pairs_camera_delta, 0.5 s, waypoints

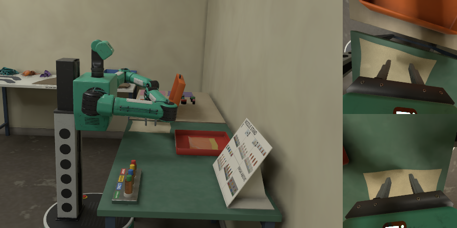R -135 65 2264, -5 97 25, -99 -2 -12, 50. L -140 3 2472, -5 97 26, 99 2 12, 50. Base. Camera 713, 5 -96 -26

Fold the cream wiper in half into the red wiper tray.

R: position x=-10 y=+39 z=+15 | L: position x=-5 y=+41 z=+17 | base forward=+0 left=+0 turn_left=+0.0
